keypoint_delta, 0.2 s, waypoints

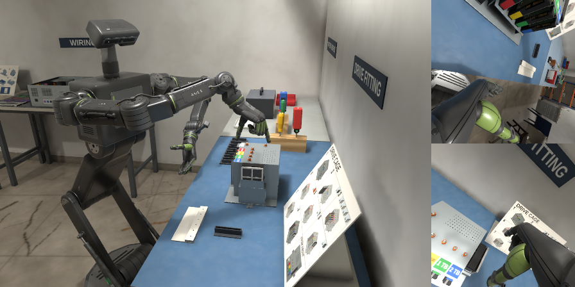R 121 407 1074, -1 100 1, 98 1 -22, 67, tips 15 -9 124, 15 102 125, 6 43 74, -10 40 66, -21 39 60. L -170 564 1259, -56 -4 -83, -42 -85 33, 96, tips 15 8 124, 21 -102 125, 4 -102 125, -12 -103 121, -28 -100 104. Base. Camera 676, -1 37 93, 100 3 0

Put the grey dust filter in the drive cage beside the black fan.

done
